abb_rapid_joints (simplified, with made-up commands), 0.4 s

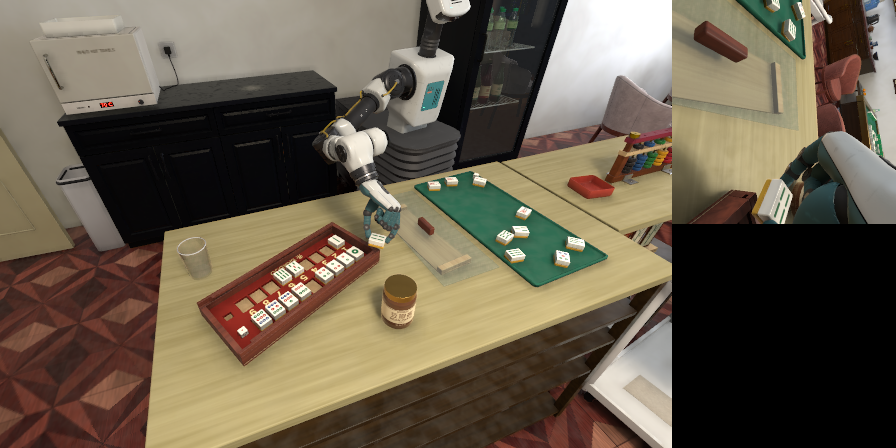R joints 36 63 89 66 -74 -50, 551 -573 84, 25 -40 -88, 77 63 -7, 21, tips 15 23 124, 15 71 125, 7 45 62, -10 43 56, -22 42 51. Torso joints 203. Base. Camera 1071 -984 611, -70 39 -60, 50 86 -3
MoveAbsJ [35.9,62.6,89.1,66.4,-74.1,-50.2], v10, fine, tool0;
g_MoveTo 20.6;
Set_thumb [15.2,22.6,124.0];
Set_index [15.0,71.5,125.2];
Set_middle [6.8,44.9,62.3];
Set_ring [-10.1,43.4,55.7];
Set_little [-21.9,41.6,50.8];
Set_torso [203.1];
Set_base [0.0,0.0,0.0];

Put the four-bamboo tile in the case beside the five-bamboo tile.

MoveAbsJ [27.6,74.0,80.8,71.4,-63.2,-45.1], v300, fine, tool0;
g_MoveTo 5.5;
Set_thumb [16.3,34.8,121.3];
Set_index [16.1,58.7,122.6];
Set_middle [6.7,44.9,62.2];
Set_ring [-10.2,43.7,55.5];
Set_little [-21.5,41.6,50.7];
Set_base [0.1,-0.1,0.0];
